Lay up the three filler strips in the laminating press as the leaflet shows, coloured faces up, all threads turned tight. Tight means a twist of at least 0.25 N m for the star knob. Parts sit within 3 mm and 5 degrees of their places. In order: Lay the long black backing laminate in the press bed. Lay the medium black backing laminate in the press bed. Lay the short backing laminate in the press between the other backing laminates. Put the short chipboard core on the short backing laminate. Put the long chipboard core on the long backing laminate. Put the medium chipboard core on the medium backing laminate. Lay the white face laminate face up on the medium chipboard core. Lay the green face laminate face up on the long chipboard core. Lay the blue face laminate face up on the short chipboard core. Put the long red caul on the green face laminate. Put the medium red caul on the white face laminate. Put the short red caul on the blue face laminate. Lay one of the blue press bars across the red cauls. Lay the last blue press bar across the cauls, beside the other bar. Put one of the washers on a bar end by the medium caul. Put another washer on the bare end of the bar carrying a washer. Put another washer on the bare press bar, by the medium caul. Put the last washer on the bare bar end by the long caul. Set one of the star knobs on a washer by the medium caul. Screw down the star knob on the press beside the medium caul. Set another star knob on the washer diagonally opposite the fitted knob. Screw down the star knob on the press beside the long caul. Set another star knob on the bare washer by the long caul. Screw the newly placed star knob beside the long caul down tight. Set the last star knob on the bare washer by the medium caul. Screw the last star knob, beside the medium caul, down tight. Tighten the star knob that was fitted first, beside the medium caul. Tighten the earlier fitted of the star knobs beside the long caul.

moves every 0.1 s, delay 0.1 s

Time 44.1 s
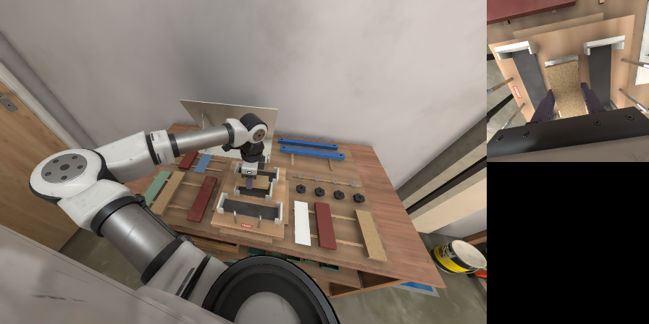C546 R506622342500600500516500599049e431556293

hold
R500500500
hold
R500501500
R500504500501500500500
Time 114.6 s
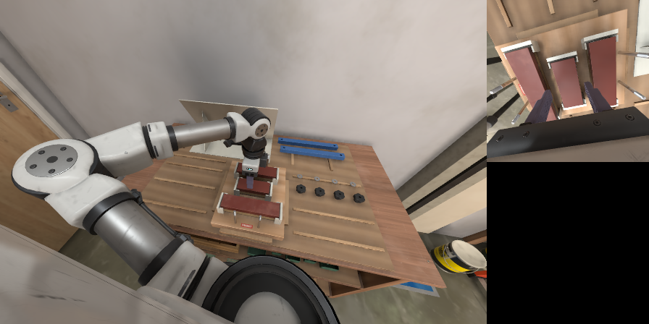C546 R506617341500600500519500598063e432549290

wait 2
B500497502
B501493505
B502488509
B502482513
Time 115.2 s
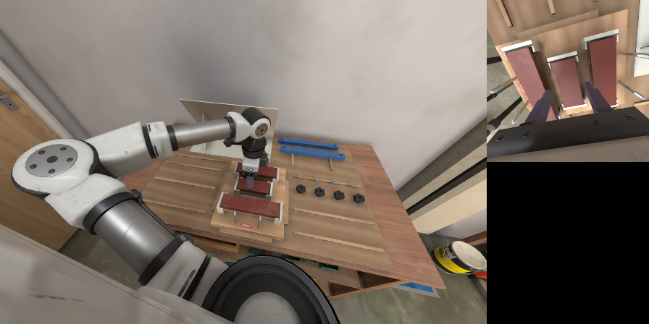C546 R506617341500600500519500598063e433549290

B502477517
B503473520
B503470523
B504466525
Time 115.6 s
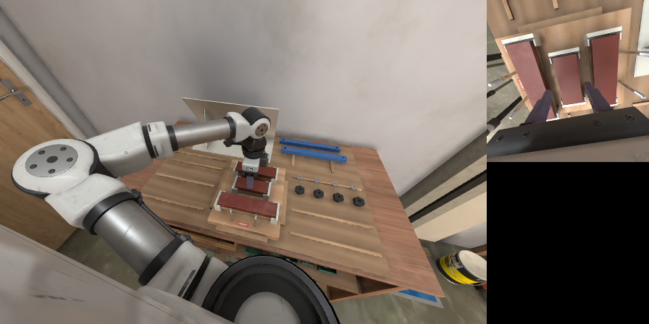C546 R506617341501600500519500598063e433549290

B504463527
B505461529
B505459531
B505458531
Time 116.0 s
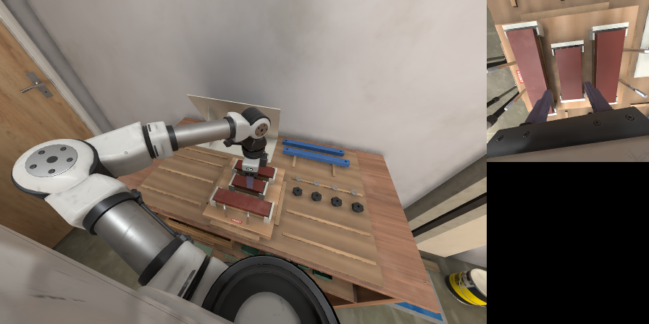C546 R506617341500600500519500598063e433549289

B505458531
B505458531
B505459531
B505460530
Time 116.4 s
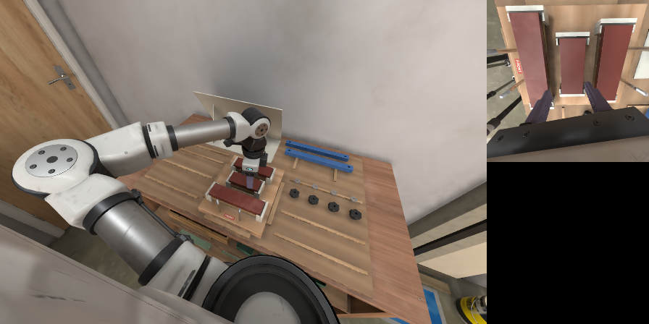C546 R506617341501600500519500598063e433549289

B504462528
B504465526
B504469523
B503473521
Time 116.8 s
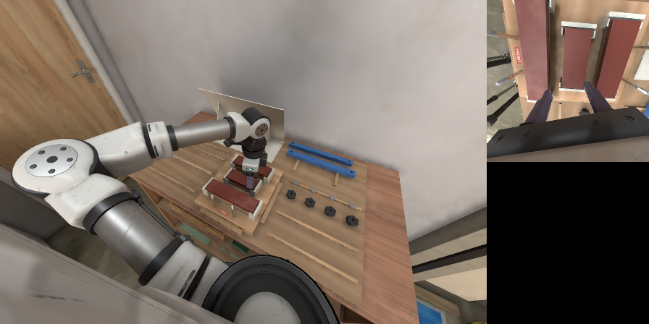C546 R506616341500600500519500598063e433549290

B502477518
B502481514
B501486510
B501491506
